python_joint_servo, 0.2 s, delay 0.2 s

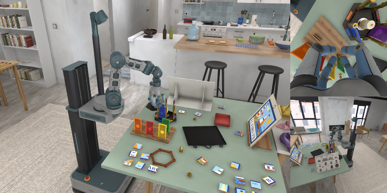R joints 28 -60 2 117 -1 61 31, 475 93 995, 1 1 -100, 100 2 1, 26, tips 0 -23 158, 22 0 157, 0 22 158, -22 0 157. Torso joints 587. Base. Camera 950 -1283 1801, -34 82 -45, 92 38 0
arm.servo_j([0.489, -1.047, 0.029, 2.034, -0.013, 1.059, 0.549])
arm.gripper.move(0.026)
arm.move_thumb(0.000, -0.023, 0.158)
arm.move_index(0.022, 0.000, 0.157)
arm.move_middle(0.000, 0.022, 0.158)
arm.move_ring(-0.022, 0.000, 0.157)
torso.move(0.587)
base.move(0.000, 0.000, 0.000)

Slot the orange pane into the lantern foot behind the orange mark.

arm.servo_j([0.664, -1.102, -0.166, 2.265, 0.001, 1.038, 0.967])
arm.move_index(0.023, 0.000, 0.157)
arm.move_ring(-0.022, 0.000, 0.158)
torso.move(0.586)
